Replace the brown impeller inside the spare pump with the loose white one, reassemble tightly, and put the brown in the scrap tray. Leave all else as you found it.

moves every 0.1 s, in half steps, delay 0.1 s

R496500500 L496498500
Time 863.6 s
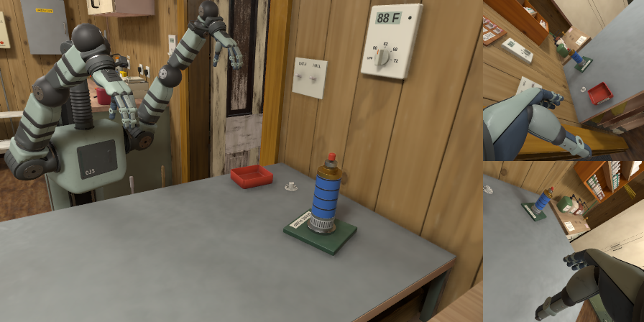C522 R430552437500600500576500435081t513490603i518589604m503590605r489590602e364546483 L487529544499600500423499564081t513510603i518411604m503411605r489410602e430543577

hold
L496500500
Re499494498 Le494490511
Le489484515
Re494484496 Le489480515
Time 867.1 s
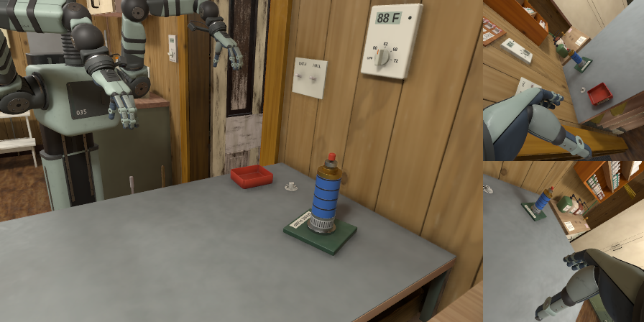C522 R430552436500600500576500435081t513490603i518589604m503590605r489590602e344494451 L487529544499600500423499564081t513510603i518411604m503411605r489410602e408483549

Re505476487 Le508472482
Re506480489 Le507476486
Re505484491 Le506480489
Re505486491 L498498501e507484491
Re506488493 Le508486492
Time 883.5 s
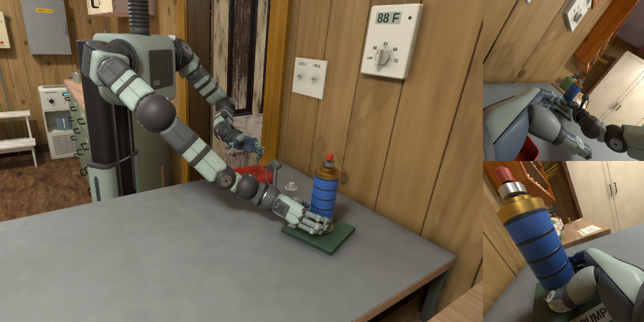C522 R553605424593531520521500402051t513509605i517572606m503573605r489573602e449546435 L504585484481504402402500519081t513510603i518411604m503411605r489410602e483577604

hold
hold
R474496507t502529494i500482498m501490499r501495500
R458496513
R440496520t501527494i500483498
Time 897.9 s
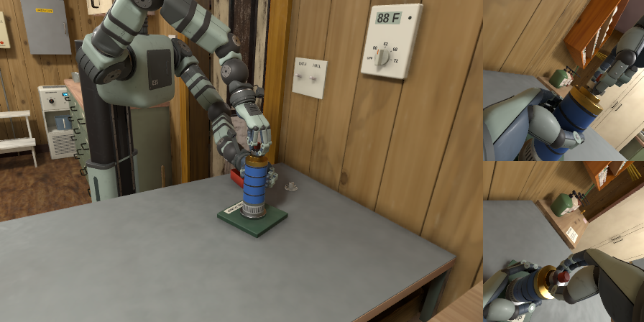C522 R512568438500600500555500416021t512523604i520556605m505555604r492534553e446480448 L512588440480504402402500520052t513494605i518429605m504429605r490430602e481574557

Rt506536482i497481493m500483493r500500498 Lt501477497i499511499m500506499r500503500
Rt505533484i498482494m500485494r500500498 Lt501473496i499514499m500507499
Rt505530487i499484495m500487495r500500498
R500498500500476500500t504526490i499487496m500489496r500500498e483506475
R500498500500438500500t503521493i499489497m501491497r500500498 Lt502475496i500513499
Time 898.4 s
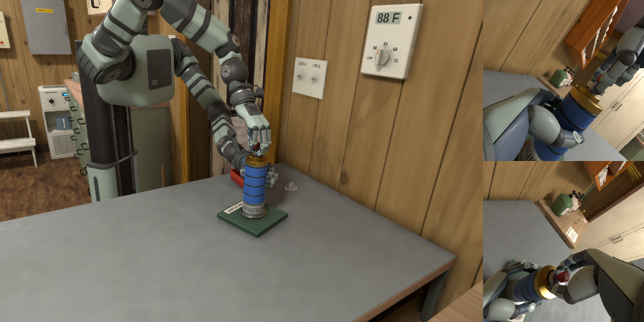C522 R512568438500600500556500417020t512523604i520556605m504555604r492534550e445480446 L512588440480504402402500520052t513493605i517429606m504429605r490430602e481574557

R500498500502412499500t502518495i499491498m501493498r500501498
R498498501500404497500t501515495i499493498m501494498r500501498
R500498503499404498500t501513496m500495498
R501498504499404498500t500512497m500496499r500501499
R501498504500404500500t501516496i499491498m500493498 Lt501476497i500512499m500506499
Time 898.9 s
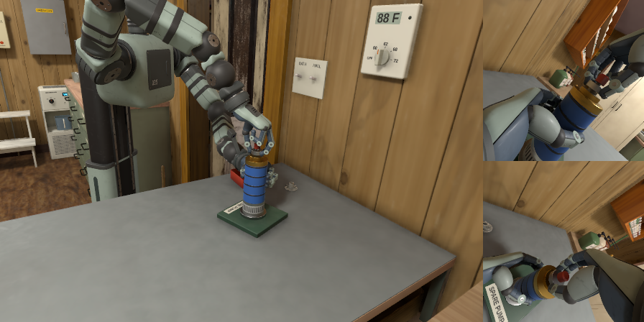C522 R512568438500600500600500491022t513521604i520556605m505555605r492535547e428484430 L512588440480504402402500520052t513493605i518429606m504429605r490430602e481574557

R500498503500404500500t502522493i499489497m500491497
R500498503500428497500t502524492m500490496 Lt501477497
R498498504500466497500i498487496
Rt501523493i498488497
Rt501521493i499489497
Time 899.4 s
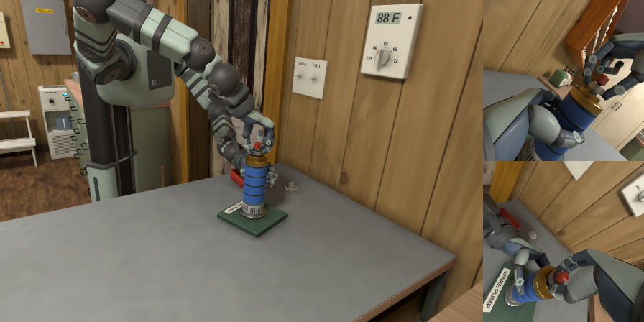C522 R512568438501600500592499540021t513522604i520556605m505555605r492536547e427488427 L512588440480504402402500520052t513493605i518429606m504429605r490430602e481574557

Rt501520494m500492497
Rt501519494i499490497
Rt501517495i498491497m500493497
Rt501516496i498492498m499494498 Lt501478497i499511499
Rt501514496i499493498
Rt501507498i500496499m500497499 Lt501477497
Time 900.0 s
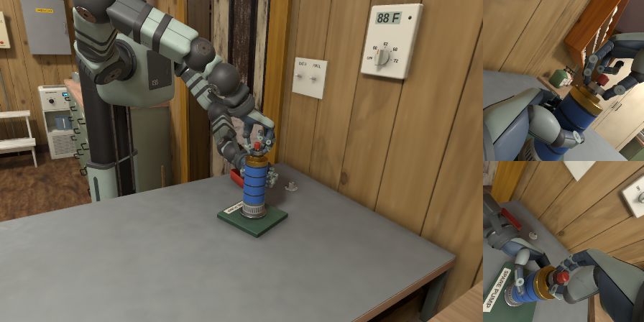C522 R512568438501600500592499539023t512521604i520556605m505555605r492536547e427488427 L512588440480504402402500520052t513493605i517429606m503429605r490430602e481574557

R498496501t501500500i501500500m501500500
Rm501500500
Rt500499500i500501500m500501500
R498498504500524500500e499502498
R498500504500562503500t500499500i499501500m500501500
R498500504498586501500t500495500i499505500m500505500r500500501
R500500503498594501500t500492500i500508500m500510500r500499504
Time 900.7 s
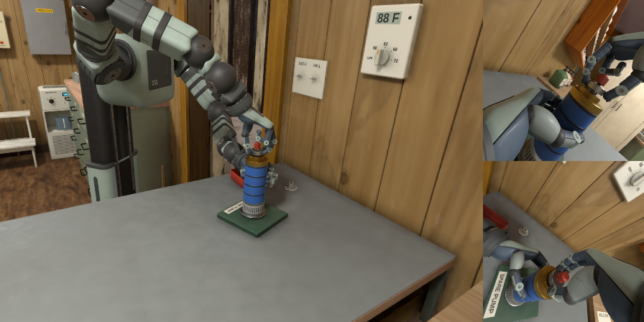C522 R512569438500600500600500494032t513516605i520561606m505560605r492536548e427486428 L512588440480504402402500520052t513493605i517429606m503429605r490430602e481574557

R500498503500596500500t500491500i500509500m500511500r500499504e547476542
R500498503500596500500t500495500m500507500r500499505
R500500503499596498500r500499504
R500500503499596498500r500499504
R500498503500572500500
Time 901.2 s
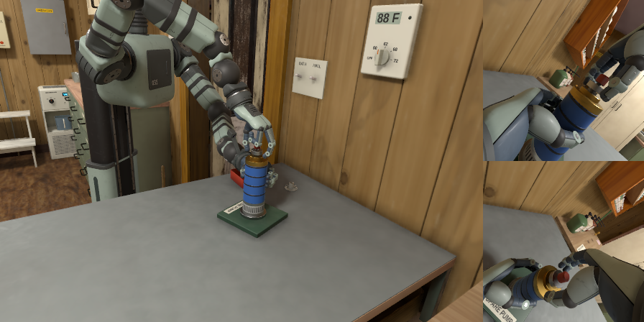C522 R512568438500600500567500426046t512510605i520568606m506569605r492534554e443480444 L512588440480503402402500520052t513493605i517429606m503429605r490430602e481574557

R497498503500534500500
R496498501
hold
hold
hold
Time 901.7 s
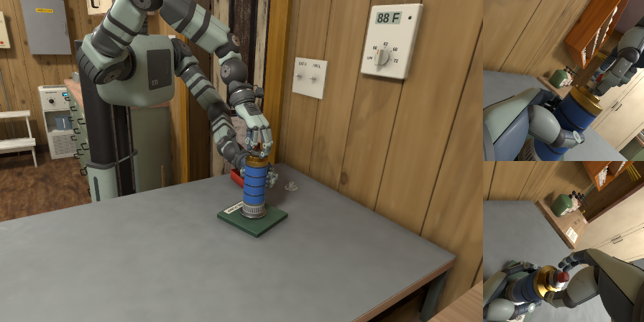C522 R512568438500600500555500416046t512510605i520568606m506569605r492534556e446480447 L512588440480504402402500520052t513493605i517429605m503429605r490430602e481574557

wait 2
R498500501
hold
R500500503
Lt501478497i500511499
hold
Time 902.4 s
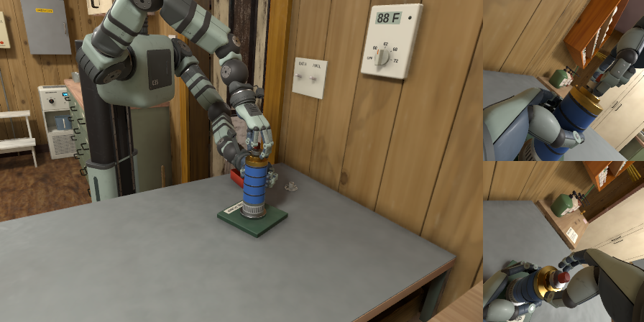C522 R512569438500600500555500417046t512510605i520568606m506569605r492534556e446480447 L512588440480504402402500520052t513493605i518429605m503429605r490430602e481574557

hold
Rt500504500i500496500m500496500
R498496501t500508500i500493500m500492500
Rt500510500i500490500m500490500
Rt500511500i500494500m500490500
R498500504t500504500i500494500m500495500 Lt500479497m500505499
Rt500500499i500498500m500499500
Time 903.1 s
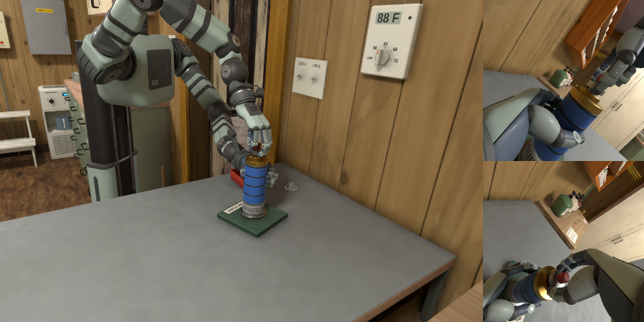C522 R512568438500600500555500417026t512520605i520559606m506558606r492534556e446480447 L512588440480504402402500520052t513493605i518429605m503429605r490430602e481574557

Rt502516495i499492498m499493497r500500499
Rt503530489i498486495m499486494r500500497
Rt504535484i498482493m499483492
Rm500485493r500500498
Ri497481493m500484493r500500498 Lt501480498i500510500
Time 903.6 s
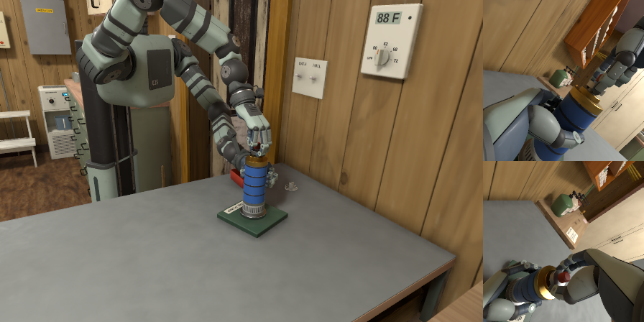C522 R512569438500600500555500417021t512522604i521556605m504555604r492534553e446480447 L512588440480504402402500520052t513494604i518429605m503429605r490430602e481574557

Rt504529489i497484495m500486495r500500498
R500498503500476500500t502521493i497488497m500490497r500500498
R500498503500438500500t502516496i498491498m500493498r500500498 Lt501477497i500511499r500503499
R498498501500414500500t502513497i499492498m500494498r500500498e430512426 Lt501475496i500513498m500506499
R498498501500406500500t502510497i499494498m500496498r500500498 Lt501474496
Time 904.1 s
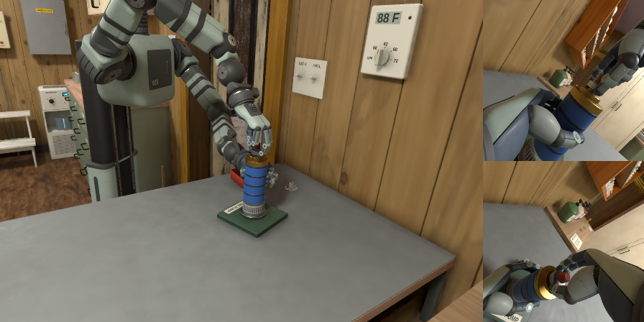C522 R512568438500600500576500436022t512521604i520556606m505556605r492534550e437481438 L512588440480503402402500520052t513493604i518429606m503429605r490430602e481574557

R498498501500404500500t501508498i499495499m500497499r500501498 Lt501475496
R498498504500404500500t500509498 Lt501477497i500511499
R500498503499404498500t500514497i499492498m500494498 Lt501479498m500505500
R500498503499404498500t501521493i499488496m500490496r500501499 Lt501480498i500510500r500502500
R498498501499428498500 Lt500481498i500509500
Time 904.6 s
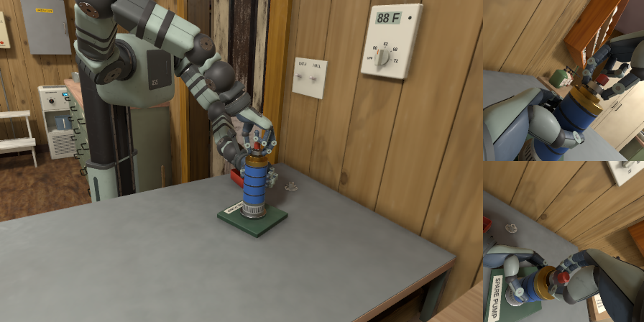C522 R512569438500600500599500516022t513521604i520556606m505556605r492535548e426487427 L512588440480504402402500520052t513494605i518429605m503429605r490430602e481574557

R498498501500464500500 Lt500482498
Rt501520494i498488497 Lt501481498
R498498504500500500500m500491497 Lt501478497i499510499
Li499511499
Rt501518495i498489497m500492497
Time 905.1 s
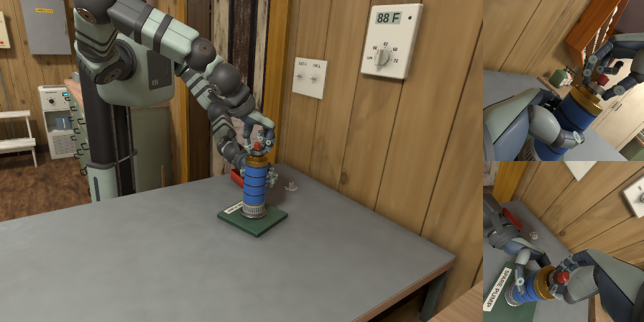C522 R512569438500600500592500540022t512522604i520556606m505555605r492536547e427488427 L512588440480504402402500520052t513493604i518429605m503429605r490430602e481574557

R498498501t501516496i498490497m500493497
Rt501514497i499491498m500494498 Lt501479498i500510499
Rt501512497i499492498m500495498
Rt500506499i499496499m500497499 Lt501480498
R498496501t500500499i499500500m500499500
Rt500499500m500501500
Ri500501500
Rt500499500m500501500
Rt500499500i500501500m500501500
R498498504t500496500i500505500m500505500r500500501
Rt500493500i500508499m500508500r500499504
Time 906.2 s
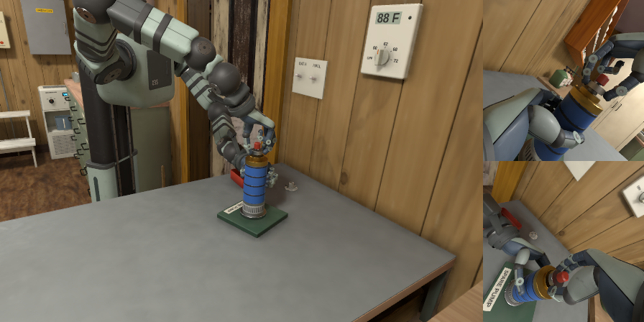C522 R512568438500600500592500539029t512518605i520560606m505559606r492536547e427488427 L512588440480504402402500520052t513494605i518429605m503429605r490430602e481574557

Rt500491500i500510499m500510500r500498505
Rt500490500i500510500m500511500r500498505
Rt501489500i500510500m500511500r500499504
Rt501489500i500510500m500511500r500500503
R515498503t500489500i500510500m500510500
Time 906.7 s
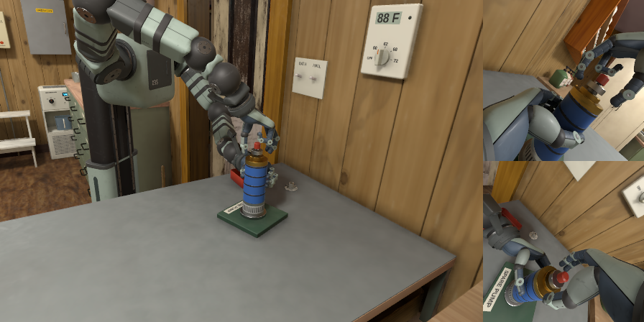C522 R512568438500600500592500540060t513503605i520576606m505576606r492533554e427488427 L512588440480504402402500520052t513494605i518429605m503429605r490430602e481574557

R540500500
R549500502r500500501
R545500506
R535498512
R527498519
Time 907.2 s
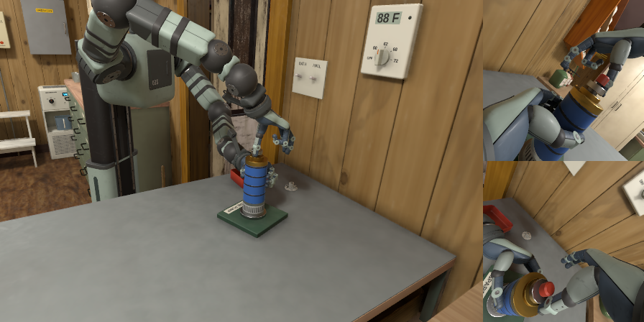C522 R523569438500600500592500540077t511493604i520583606m505582606r492534555e436490431 L512588440480504402402500520052t513494605i518429605m503429605r490430602e481574557

R519496528t502503501
R512496535t504504501
R497498537t506504501
R485498534t509503501
R473500524t511499500
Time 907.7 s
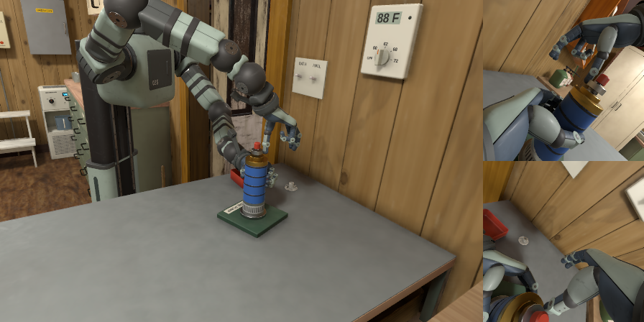C522 R526568445500600500592500540069t508501605i520583606m505582606r492534555e439489433 L512588440480503402402500520052t513494605i518429605m503429605r490430602e481574557

R467500510t509496500e480502486
R468500496t505495499
R471500485t502493499
R480498477t498493499
R491498474t496494499
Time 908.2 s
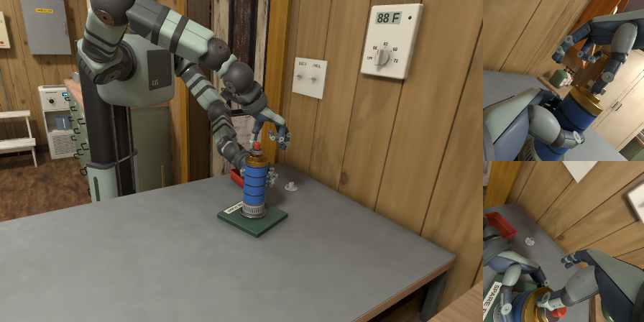C522 R519568444500600500592500539073t520498605i520583606m505582606r492534555e433489429 L512588440480504402402500520052t513494605i518429605m503429605r490430602e481574557

R503498473t494495499
R514498477t493498499
R524498487t492501500
R529498496
R528498508t496505501
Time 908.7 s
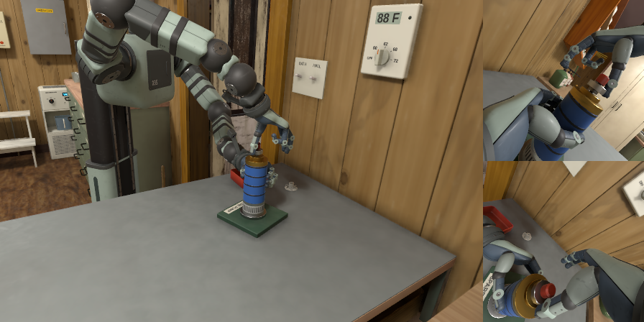C522 R523568438500600500592500539080t512490603i520583606m505582606r492534555e436491430 L512588440480504402402500520052t513494605i518429605m503429605r490430602e481574557

R524498519t498506501
R514498528t500506501
R503498531t502504501
R492498531t504502501
R482498529t507501501
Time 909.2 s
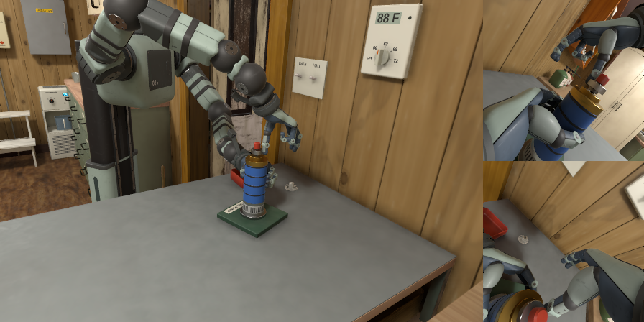C522 R526568444500600500592500540071t506499604i520583606m505582606r492534555e439490433 L512588440480504402402500520052t513494605i518429605m503429605r490430602e481574558

R473498521t509498501
R467500510t508496500
R468500496t506494499
R470502484t503491499
R475500474t500491499
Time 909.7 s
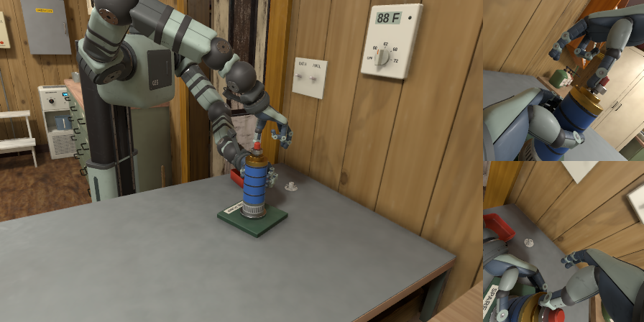C522 R520568445500600500592500540070t518500605i520583606m505582606r492534555e434488430 L512588440480504402402500520052t513494605i518429605m503429605r490430602e481574557

R480500467t497492499
R485498473t495495498
R492498488t495500499
Rt497503500
hold
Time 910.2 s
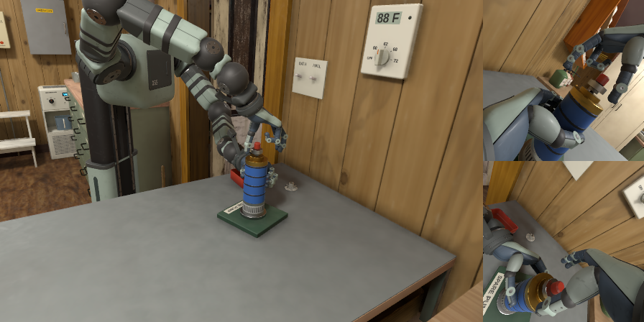C522 R517568440500600500592500539076t513494604i520583606m505582606r492534555e431489428 L512588440480504402402500520052t513494605i518429605m503429605r490430602e481574557

hold
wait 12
R501498502
R514498498
R527498495
R534498497 Lt500479498m501505499
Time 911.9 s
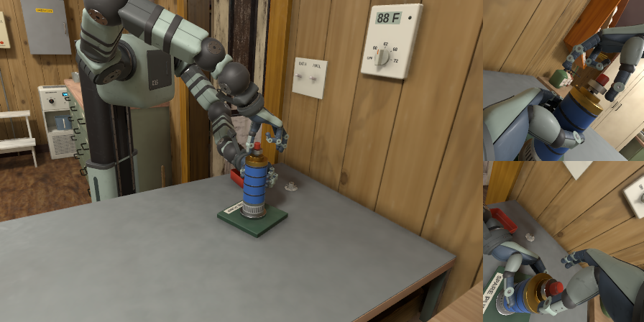C522 R519568439500600500592500539075t513495604i520583606m505582606r492534555e434489429 L512588440480504402402500520052t513494605i518429605m503429605r490430602e481574557

R531496502t500503501
R527496513
R522498523t501506502
R511498531t503506502 Lt500477497i499511500m500506499
R499498533t504505501
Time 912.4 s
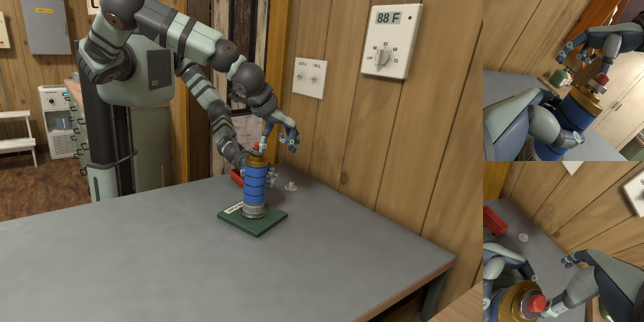C522 R526568442500600500592500540074t509496605i520583606m505582606r492534555e439490433 L512588440480504402402500520052t513494605i518429605m504429605r490430602e481574558

R488498532 Lt501476496r500503500
R478500527t506500500 Lt501474496i500513499m500507499
R471498515t505497500 Lt501472495i500514498m500507498
R469498503t503496499 Lt501474495
R471500494t501494499e480504483 Lt501474496
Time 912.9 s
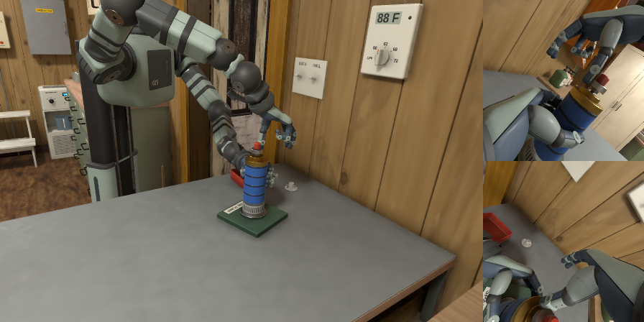C522 R522568447500600500592500540068t516502606i520583606m505582606r492534555e436488432 L512588440480503402402500520051t513493604i518429605m504429605r489430602e481574557

R476500484t499493498 Lt501476497i500512499
R486498475t497493499 Lt501479497i500510499m500506499
R496498471t495493499 Lt500482498i500508499m500504499r500502500
R509498474t493495499 Lt500485499i500507500
R519498479t493499499
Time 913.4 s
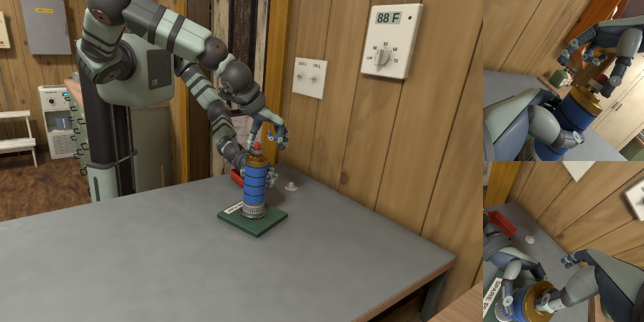C522 R519568441500600500592500539078t517492604i520583606m505582606r492534555e433489429 L512588440480504402402500520052t513493604i518429605m504428604r489430602e481574557

R525498489t493502500 Lr500502500
R530498501t495505501 Lt501480498i499510500m500505500
R526498515t497506501 Lt501476497i499512499m500506499r500503500
R520498523t500505501 Lt501474496i500513499m500507499
R509498529t502505501 Lt501473496
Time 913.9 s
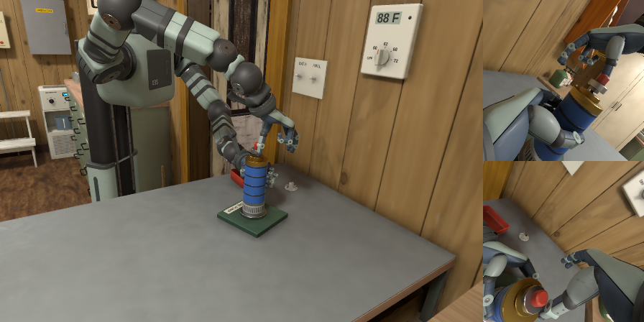C522 R525568440500600500592500540076t508494604i520583606m505582606r492534555e439491432 L512588440480503402402500520052t513494604i517429606m504429605r489430602e481574557

R499498530t503503501 Lt501474496i500513499
R489498530t505502501 Lt501475496i499512499
R480498526t508500501 Lt501476497m500506499
R470498518t509498500 Lt501477497
R467498505t507496500 Li500511499
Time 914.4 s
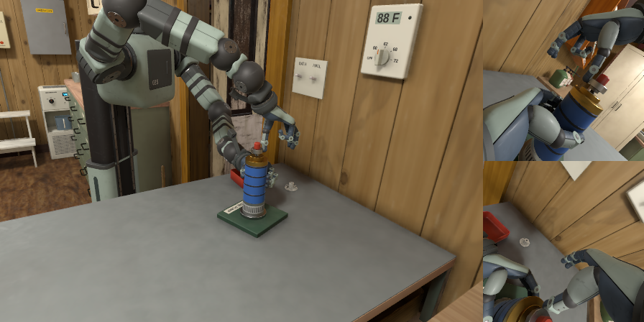C522 R524568446500600500592500540069t511501605i520583606m505582606r492534555e437489432 L512588440480503402402500520052t513494604i517429606m504429605r489430602e481574557

R468500491t505493499
R473500481t502491499
R485500473t498493499
R495500473t495494499
R509498474t494496499 Lt501479497m500505499
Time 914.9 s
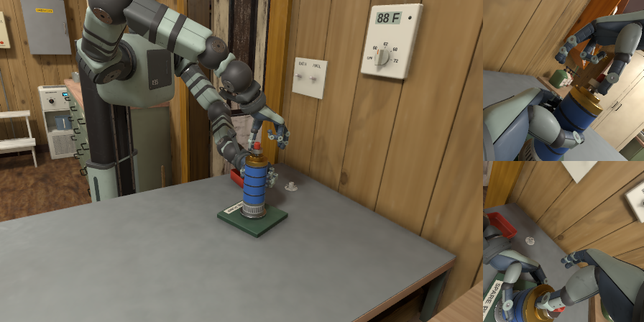C522 R519568442500600500592500539076t519494604i520583606m505582606r492534555e433488429 L512588440480504402402500520052t513494604i518429606m503429605r489430602e481574557

R519498479t492499499
R525498489t492502500
R530498501t494505501 Li500510499
R527498513t497506501 Lt501480498
R521498521t499507501 Lt501481498
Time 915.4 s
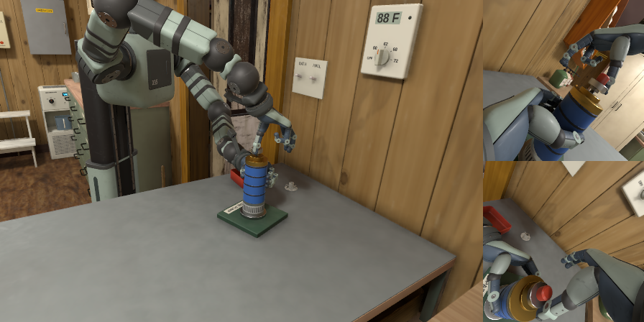C522 R524568439500600500592500539078t510492603i520583606m505582606r492534555e438490431 L512588440480504402402500520052t513494604i518429605m503429605r489430602e481574557

R508498527t501505501 Li500509500r500502500
R499498530t502503501 Lt500482499m500504500
R488498529t504501501
R478500524t505498500 Lt501479497i499510499m500505499
R472500514 Lt501473496i499513499m500507499r500503499
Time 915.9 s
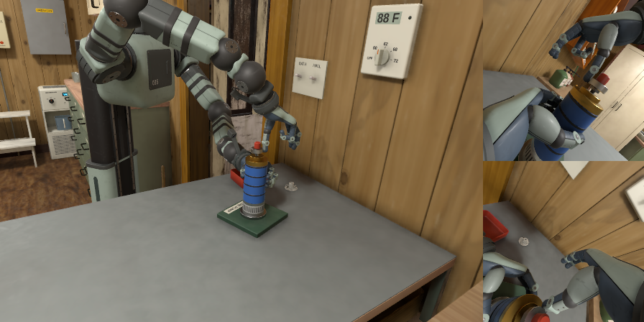C522 R525567446500600500592500540070t511500605i520583606m505582606r492534555e438489433 L512588440480503402402500520052t513494605i518429606m503429605r489430602e481574557

R469500503t503495499 Lt501470494i499515498m500508498r500504499
R471500491t501493499 Lt501471495m500508499
R476498481t499493499e480508483 Lt501473496i500514499
R479498473t497495499 Lt501475496i500513499m501507499
R484498469t495498499 Lt501477497i500512499m501506499r500503500
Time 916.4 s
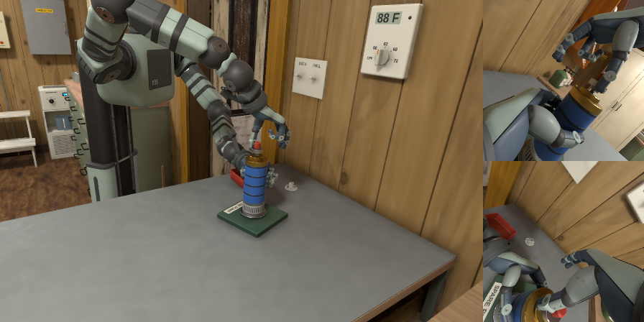C522 R518567444500600500592500539076t516494604i520583606m505582606r492534555e432489429 L512588440480503402402500520051t513493605i517429606m503429605r489431602e481574557

R490498479 Lt501478497i500511499
Rt499502501
Rt500502501 Lt501479497m500505499
Li500510499
hold
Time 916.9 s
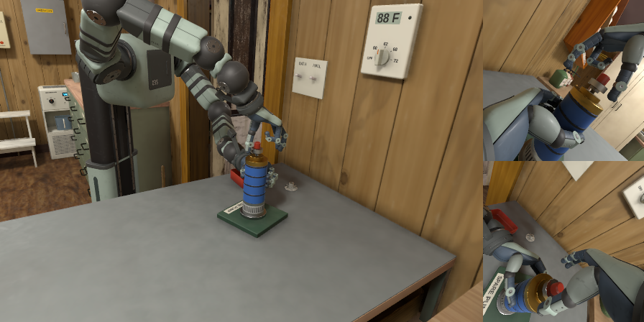C522 R517568440500600500592500540075t512495605i520583606m505582606r492534555e431489428 L512588440480503402402500520052t513494604i518429605m504429605r489430602e481574557

Rt500501500 Lt501480498
Lr501502500
hold
R497496503500502500500t500501500i500499500m500499500
R494486500500512500500t500504500i500496500m500496500
R490472498500524500500t500507500i500493500m500492500
R487464498500532500500t500510500i500491500m500490500
R485464497500534500500t500510500i500490500m500489500
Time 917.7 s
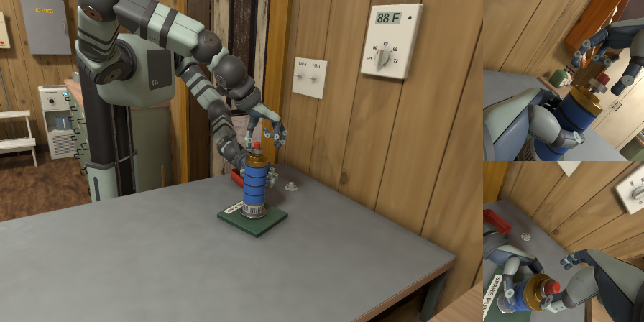C522 R515563439500600500597500525059t513503605i520575606m505575606r492534555e427486428 L512588440480504402402500520052t513494604i518429605m504429605r490430602e481574557

R483466496500532500500t500510500i500490500m500495500
R482470497500528500500t500503500i500497500m500495500
R489482499498518501500t500503500i500497500
Ri500497499m500497499
Rt501514498i499491499m500493498r500500498
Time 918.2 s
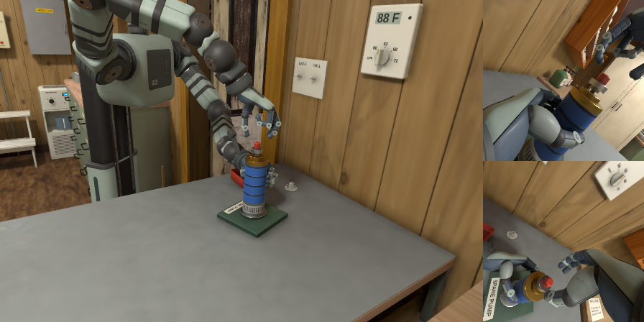C522 R512557438500600500600500506042t513512605i520566605m505566606r492534555e423482429 L512588440480504402402500520052t513494604i518429605m504429605r490430602e481574557

Rt500501500i500499500m500499500r500501500
R497498503i500502500r500500501
Rr500500501
hold
Rm500501500
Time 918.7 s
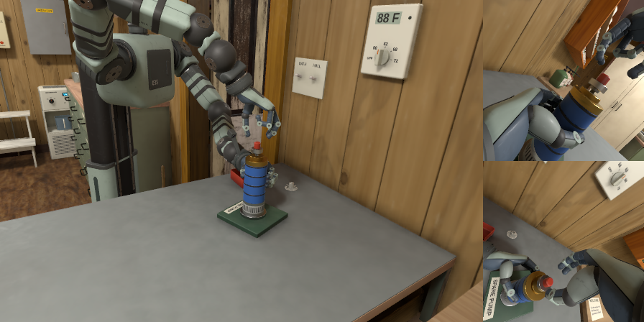C522 R512557438500600500600500506040t513513605i520565605m505565605r492534556e423482429 L512588440480504402402500520052t513494604i518429605m504429605r490430602e481574557

R498500504t500503500i500499501m500498500
R498514504t500507500i500495501m500494500
R497526503t500510500i500492500m500491500
R498530501t500511500i500490500m500489500
R498524501t500511500i500489500m500489500
R497514503t500505500i500494500m500494500
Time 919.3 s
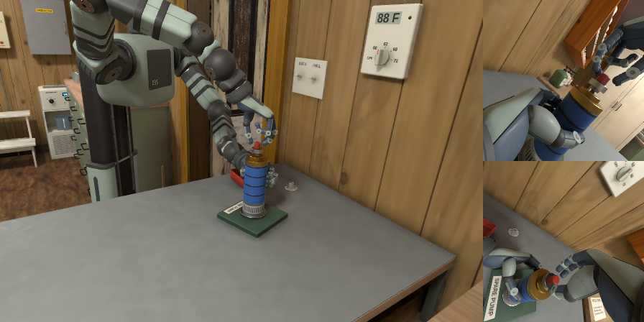C522 R512564438499600500600501506013t513527605i520553606m505551606r492534556e425484428 L512588440480504402402500520052t513494604i518429605m504429605r490430602e481574557

R498504504t500505499i500494499m500495499
Ri500497499m500499499
Rt501508497i499496498m500497498r500500498
Rt501512496i499495498m500496498
Rt501511496r500500497
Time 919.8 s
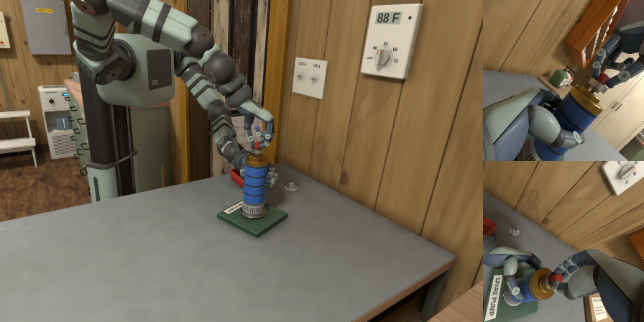C522 R512564438500600500600500506009t513528604i520551605m505549605r492534554e425484428 L512588440480504402402500520052t513494604i518429605m504429605r490430602e481574557

Ri499494498m500496498
Rr500500498
Rr500500498
Rr500500498
hold
Rr500500498
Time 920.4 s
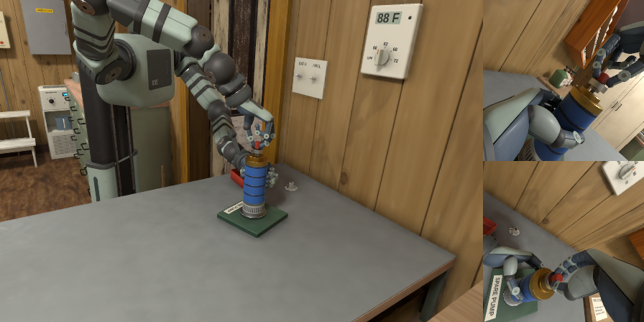C522 R512564438500600500600500506009t512528604i520550605m505549604r492534549e425484428 L512588440480504402402500520052t513494604i518429605m504429605r490430602e481574557

hold
Lt502479498r499502500
R501496504t502511497r500501498
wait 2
R500498503
R500488503m500497499r499501500 Lt501478497r500503500
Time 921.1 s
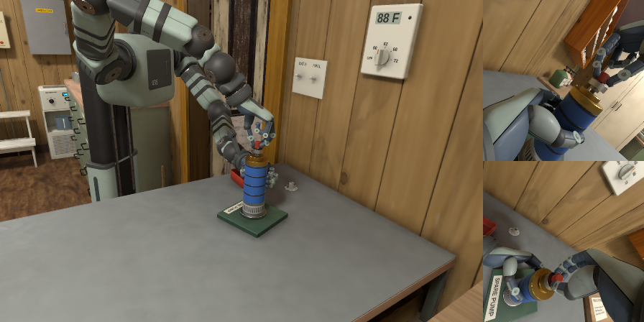C522 R512564438500600500600500506009t512528604i520550605m505549604r492535547e425484428 L512588440480504402402500520052t513494605i518429605m504429605r489430602e481574557

R498470501500502500500
R492460488500508500500
R483468462500518500500
R473492436500526500500
R469526421500530500500
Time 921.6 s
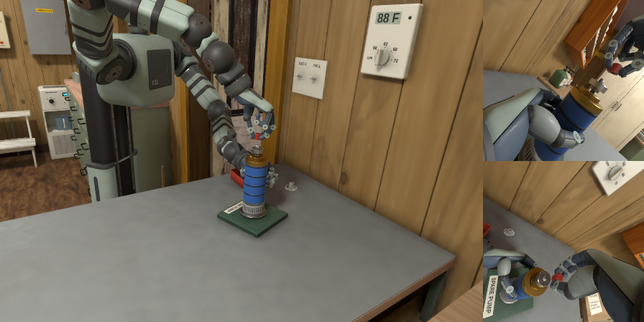C522 R511557433500600500600500497009t513529604i520551605m505549605r491536547e420482428 L512588440480504402402500520052t513493605i518429605m504429605r489430602e481574557

R466554418500532500500e482538470
R467570420500532500500 Lt501479498
R470576426498534501500
R472578429497534500500
R472580431499534498500
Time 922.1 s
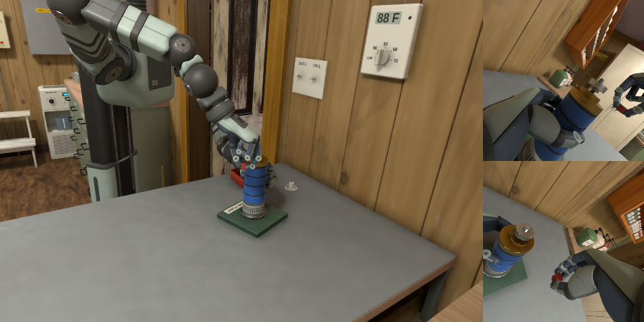C522 R502576409500600500594500465009t513529604i520551605m505549605r491536547e417492421 L512588440480504402402500520052t513494605i518429605m504429605r489430602e481574557

R471578430500534500500 Lt501477497i499511500
R471580430500534500500 Lt501476496i499512499m499506499r501503499
R472580431499532498500 Lt501475496i500513499
R472582431499532498500 Lt502474496
R473582436500534500500 Lt502475497r500503500
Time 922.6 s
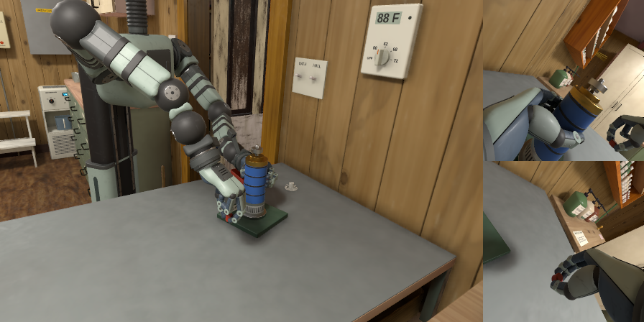C522 R495595392500600500581500441009t513529604i520551605m505549605r491536547e421504418 L512588440480504402402500520052t513493605i518429606m503429605r490430602e481574557

R480580449500530500500 Lt501476497i500512499
R485572468499524498500 Lt501477497m500506500
R491556484497516500500 Lt501478497i499511499
R497534497500508500500
R500514503
